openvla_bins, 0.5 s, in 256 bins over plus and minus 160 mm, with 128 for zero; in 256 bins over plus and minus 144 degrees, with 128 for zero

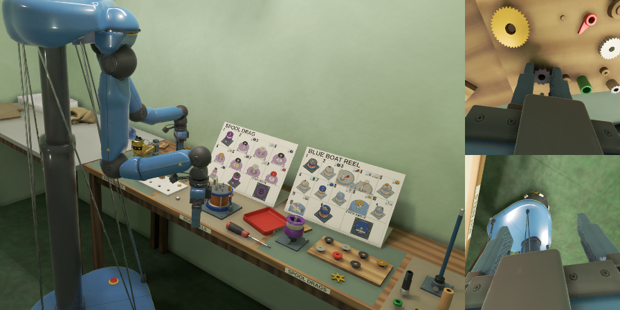R -125 214 1435, -8 93 36, 1 37 -93, 94. L -294 -22 2272, -8 93 36, 35 37 -86, 25. Base. Camera 862, 8 -93 -36

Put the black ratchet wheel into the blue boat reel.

128 128 128 128 128 128 255 134 74 106 128 128 128 0 128 128 128
